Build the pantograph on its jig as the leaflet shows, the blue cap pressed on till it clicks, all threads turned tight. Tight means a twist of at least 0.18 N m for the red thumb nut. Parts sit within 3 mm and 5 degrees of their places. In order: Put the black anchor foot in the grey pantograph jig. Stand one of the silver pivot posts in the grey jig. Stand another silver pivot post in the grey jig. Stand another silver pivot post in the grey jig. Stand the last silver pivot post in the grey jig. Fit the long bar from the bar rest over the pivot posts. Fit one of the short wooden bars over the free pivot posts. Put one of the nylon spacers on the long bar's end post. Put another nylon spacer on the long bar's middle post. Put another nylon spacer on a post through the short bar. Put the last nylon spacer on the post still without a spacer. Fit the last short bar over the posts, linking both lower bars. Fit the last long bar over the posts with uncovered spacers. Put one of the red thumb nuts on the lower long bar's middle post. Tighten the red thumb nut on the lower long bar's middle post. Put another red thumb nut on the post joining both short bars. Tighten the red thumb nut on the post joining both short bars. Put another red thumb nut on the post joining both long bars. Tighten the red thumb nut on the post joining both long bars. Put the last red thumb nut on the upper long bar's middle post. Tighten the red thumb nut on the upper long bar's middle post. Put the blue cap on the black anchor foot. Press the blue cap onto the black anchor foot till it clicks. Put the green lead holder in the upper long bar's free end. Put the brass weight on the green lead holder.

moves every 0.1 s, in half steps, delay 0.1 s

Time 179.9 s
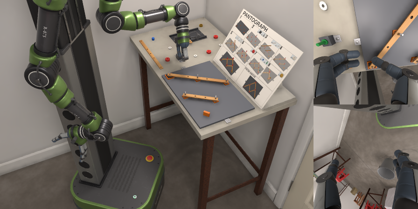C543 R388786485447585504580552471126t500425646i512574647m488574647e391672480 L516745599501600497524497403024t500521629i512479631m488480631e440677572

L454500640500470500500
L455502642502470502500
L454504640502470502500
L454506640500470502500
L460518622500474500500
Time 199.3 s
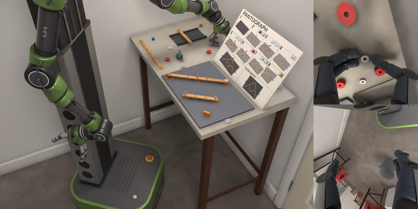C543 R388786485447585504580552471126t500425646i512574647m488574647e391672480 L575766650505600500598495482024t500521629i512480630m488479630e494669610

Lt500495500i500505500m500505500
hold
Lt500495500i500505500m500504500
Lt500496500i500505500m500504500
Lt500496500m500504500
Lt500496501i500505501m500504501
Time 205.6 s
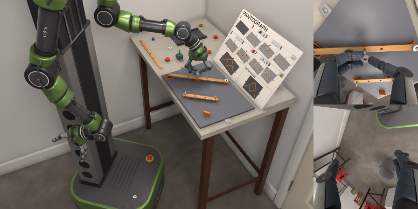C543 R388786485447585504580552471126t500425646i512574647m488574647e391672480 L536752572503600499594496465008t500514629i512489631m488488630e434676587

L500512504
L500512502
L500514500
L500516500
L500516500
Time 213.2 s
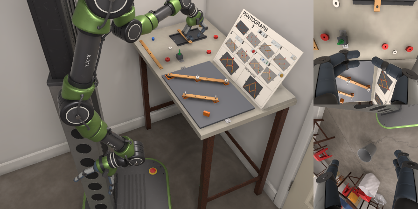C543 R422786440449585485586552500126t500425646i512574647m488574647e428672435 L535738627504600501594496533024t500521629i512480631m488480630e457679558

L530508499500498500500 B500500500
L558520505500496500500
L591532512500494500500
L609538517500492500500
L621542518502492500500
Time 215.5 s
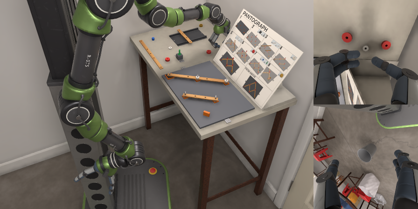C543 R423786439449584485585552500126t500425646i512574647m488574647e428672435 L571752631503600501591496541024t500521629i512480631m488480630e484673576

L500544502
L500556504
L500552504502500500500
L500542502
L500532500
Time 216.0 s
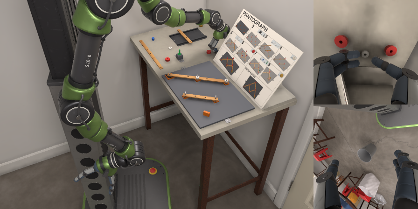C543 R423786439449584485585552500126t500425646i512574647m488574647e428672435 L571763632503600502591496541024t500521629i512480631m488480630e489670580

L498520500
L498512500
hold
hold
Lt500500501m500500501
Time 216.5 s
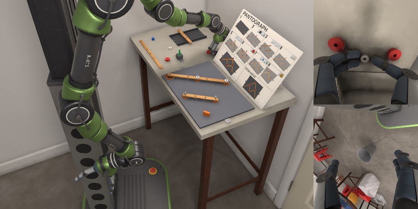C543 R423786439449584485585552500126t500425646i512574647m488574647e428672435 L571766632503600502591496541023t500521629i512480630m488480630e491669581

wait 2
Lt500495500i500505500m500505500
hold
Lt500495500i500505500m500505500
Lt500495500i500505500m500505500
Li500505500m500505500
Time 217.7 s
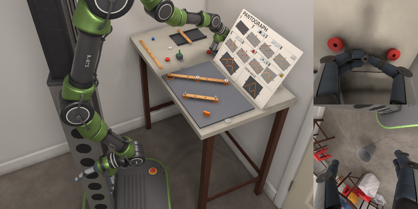C543 R423786439449584485585552500126t500425646i512574647m488574647e428672435 L571766632504600502591496541008t500513629i512488631m488488631e491669581

L496500496
L496496496
L496486496
L498472498
L500458500
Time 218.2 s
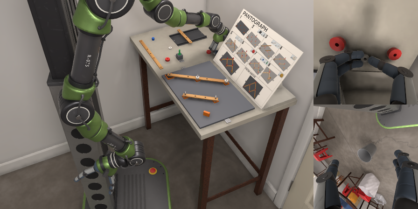C543 R423786439449584485585552500126t500425646i512574647m488574647e428672435 L571764632503600502591496541008t500513629i512488631m488488630e489670580

L498450500
L498452498
L498456498
L498468498
L498480500
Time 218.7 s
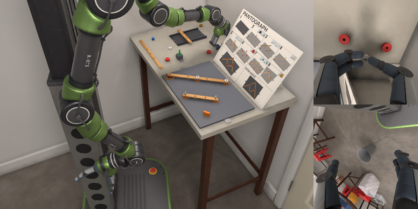C543 R423786439449584485585552500126t500425646i512574647m488574647e428672435 L571754632503600502591496541008t500513629i512488631m488488630e485672577

hold
hold
hold
L500464498
L500428498
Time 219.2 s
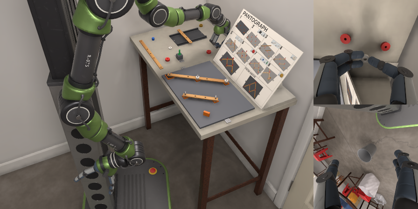C543 R423786439449584485585552500126t500425646i512574647m488574647e428672435 L571753632503600502591496541008t500513629i512488631m488488630e485672577

L498386498
L496366494
L489364474500506500500
L479382445498514500500
L468424407498524502500
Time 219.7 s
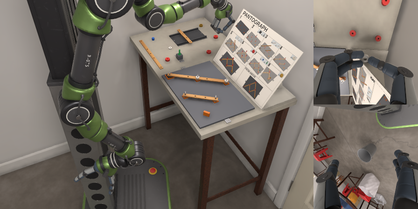C543 R423786439449584485585552500126t500425646i512574647m488574647e428672435 L570725628504600502592496538008t500513629i512488631m488488630e479675572

L458462376498532502500
L453490358500536502500
L453498352500538500500
L455500350498538500500
L461502350498538500500
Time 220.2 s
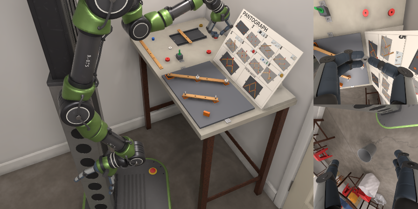C543 R423786439449584485585552500126t500425646i512574647m488574647e428672435 L560721598504600502599496513008t500513629i512488631m488488630e463679560

L467502351498538500500
L473502349498538500500
L479502349498538500500
L485502347498538500500
L491502346498538500500
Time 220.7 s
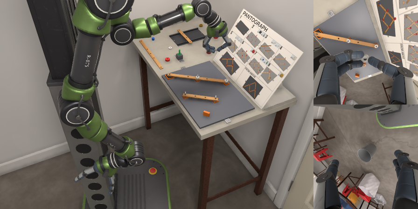C543 R423786439449584485585552500126t500425646i512574647m488574647e428672435 L554721565504600501599496484008t500513629i512488631m488488630e450679556

L495504346498538500500
L495516352498536500500
L498538364496534500500
L498580404496524500500
L500616448
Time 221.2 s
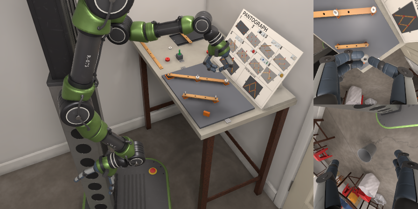C543 R423786439449585485585552500126t500425646i512574647m488574647e428672435 L553727534504600499591496459008t500513629i512488631m488488630e450679557

L499630482498504500500
L500618496
L498584500
L498552502
L500524500
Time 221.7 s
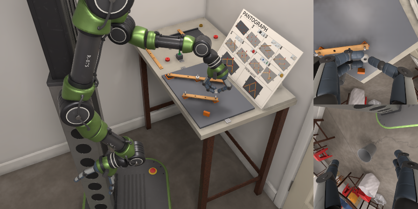C543 R423786439449584485585552500126t500425646i512574647m488574647e428672435 L553749532503600498590496457007t500513629i512488630m488488630e452679557

L500510500t500499500
Lt500499500
Lt500496501i500504501m500504501
hold
Lt500496501i500505501m500504501
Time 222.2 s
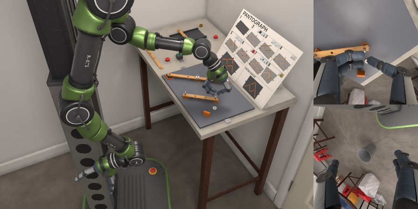C543 R423786439449584485585552500126t500425646i512574647m488574647e428672435 L553751532503600498590496457001t500510629i512491631m488491631e452679557

Lt500495500i500505500m500505500
Lt500498499i500502499m500502499
Lt500498499i500502499m500502499
Lt500498499i500502499m500502499
L498500498
L495500478500504500500t500502500i500499500m500499500
L490502452500510500500t500509501i500491501m500491501
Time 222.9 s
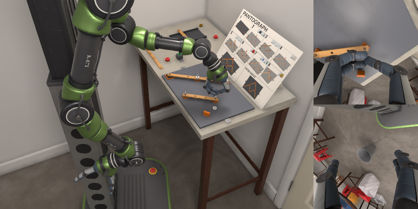C543 R423786439449584485585552500126t500425646i512574647m488574647e428672435 L553751532503600498590496457000t500506629i512495630m488495630e452679557

L485506435500514500500t500514501i500485500m500488500
L483510431500514500500t500514500i500486500m500486500
L488510449500510500500t500509500
hold
hold
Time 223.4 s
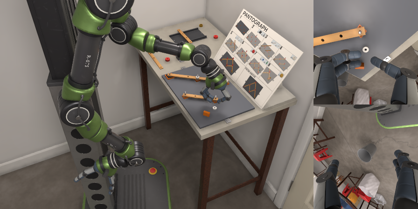C543 R423786439449585485585552500126t500425646i512574647m488574647e428672435 L550752519503600499586496449023t500521629i512481631m488481630e454679557

hold
L500518506
L504536510
L505546512
L505544512
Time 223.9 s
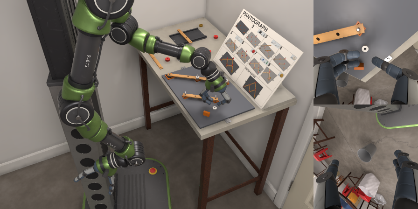C543 R423786439449585485585552500126t500425646i512574647m488574647e428672435 L550757520503600498586496449024t500521629i512480631m488480630e455680556

L502536508
L502526506
L500518502
hold
L498506500
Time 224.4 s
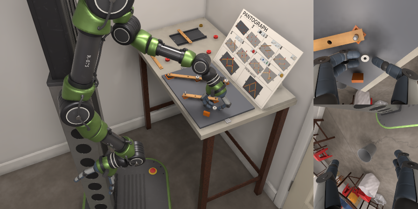C543 R423786439449584485585552500126t500425646i512574647m488574647e428672435 L551763521503600498586496449024t500521629i512480631m488480630e457679556

L498504500
hold
Lm500500501
hold
Lt500497501i500504501m500504501
Lt500496500m500505500
Lt500495500i500505500
Lt500495500i500505500m500505500
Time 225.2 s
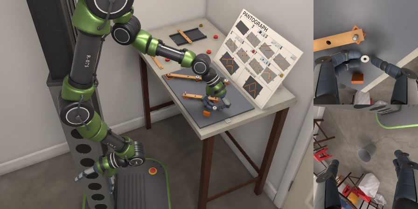C543 R423786439449585485585552500126t500425646i512574647m488574647e428672435 L551763521504600498586496449017t500518629i512483630m488484630e457679556

Lt500496500i500505500m500505500
Lt500496500i500505500
Lt500496500i500505500m500505500
Lt500501501i500505501m500500501
Lt500499500i500500499m500501500
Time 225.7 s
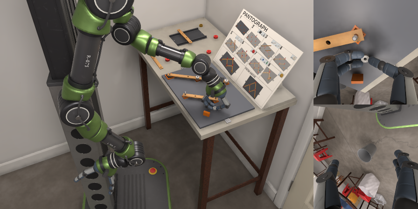C543 R423786439449585485585552500126t500425646i512574647m488574647e428672435 L551763521504600498586496449008t500514629i512489631m488488631e457679556

Li500500499
hold
L498500500
L498494500
L498484500
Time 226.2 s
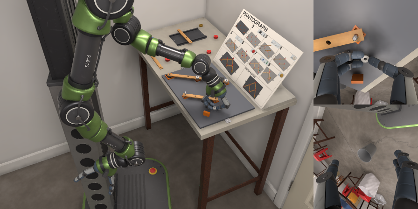C543 R423786439449585485585552500126t500425646i512574647m488574647e428672435 L551763521503600498586496449008t500514629i512488630m488488631e457680556

L498474502i500501500m500502499
L498466502
L498460502t500499500i500501500
L500462500t500497501i500503501m500503501
L500468500t500496501i500504501m500504501
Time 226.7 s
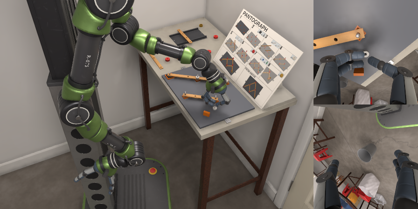C543 R423786439449584485585552500126t500425646i512574647m488574647e428672435 L551756521503600498586496449005t500512629i512490630m488490630e454680557

L500480500t500496500i500505500
Lt500495500i500505500m500505500
Lt500499499i500501499m500501499
Lt500498499i500501499m500502499
Lt500498499i500501499m500502499
hold
L492486494
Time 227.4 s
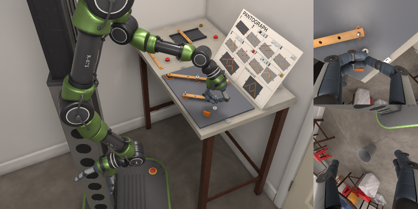C543 R423786439449584485585552500126t500425646i512574647m488574647e428672435 L551754521503600498586496449000t500506629i512495630m488495630e454680557

L483466487i500501500
L475450479
L473446477i500501500
L473444477
L473446477
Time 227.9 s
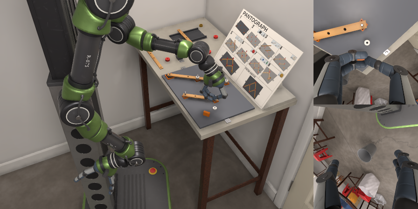C543 R423786439449584485585552500126t500425646i512574647m488574647e428672435 L547744517504600498586496449000t500506629i512495630m488495630e450679558

L479458483
hold
L496492498
hold
hold
L490502533
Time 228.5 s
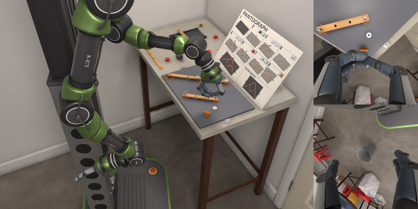C543 R423786439449584485585552500126t500425646i512574647m488574647e428672435 L544738515503600498586496449000t500506629i512495630m488495630e448679559

L477504567t500504500i500495500m500495500
L463508606t500511501i500488501m500488501
L456508628t500514501i500485501m500485501
L452510640t500512501
L453510642t500507500i500493500m500493500
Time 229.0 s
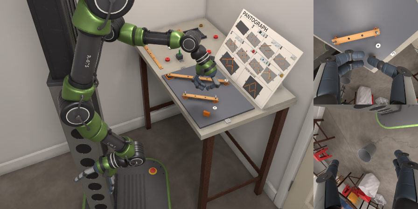C543 R423786439449584485585552500126t500425646i512574647m488574647e428672435 L539740530503600498586496449010t500515629i512487631m488487631e438678560

L453510642
L453510644
L453510644
L453512644
L453510644
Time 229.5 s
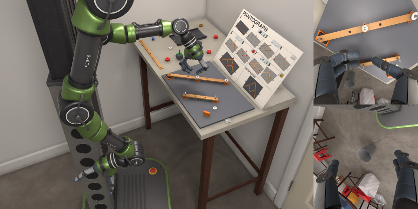C543 R423786439449585485585552500126t500425646i512574647m488574647e428672435 L528742563504600497586495449024t500521630i512480631m488480631e429676549

L453510646
L453510646
L453512646
L453512646
L451510646
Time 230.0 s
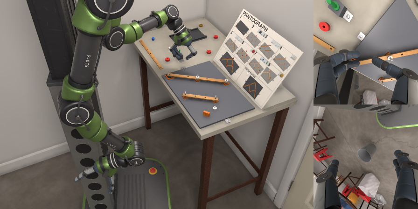C543 R423786439449585485585552500126t500425646i512574647m488574647e428672435 L517744598505600497586495449024t500521629i512480631m488480631e446678544

L451510646
L451510646
L453510646
L454512640
L461526614
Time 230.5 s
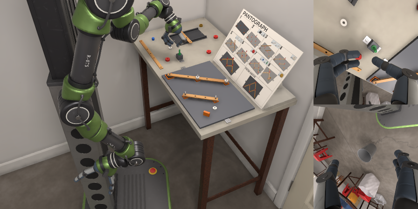C543 R423786439449585485585552500126t500425646i512574647m488574647e428672435 L508747627504600498586495449024t500521629i512480631m488480631e456679559

L472538579
L484532543
hold
hold
hold
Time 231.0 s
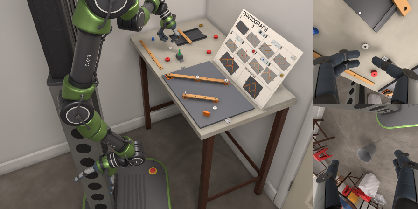C543 R423786439449584485585552500126t500425646i512574647m488574647e428672435 L502753645504600498586496449024t500521629i512480631m488480631e461678574

hold
hold
hold
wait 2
L504522502
L506544506
